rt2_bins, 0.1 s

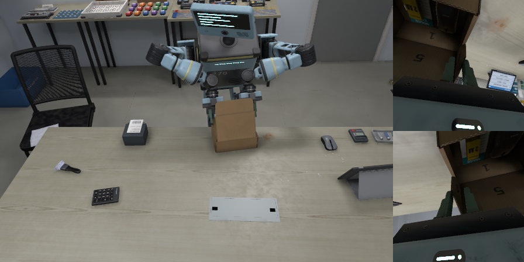R 537 -127 153, 64 2 -76, -4 100 0, 26. L 525 74 158, 64 3 -76, -6 100 -2, 18. Base. Camera 1760 -235 1169, -75 0 -66, 6 100 -6

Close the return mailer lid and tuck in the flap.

0 121 126 136 127 122 135 195 121 129 135 129 123 124 213 128 128 128
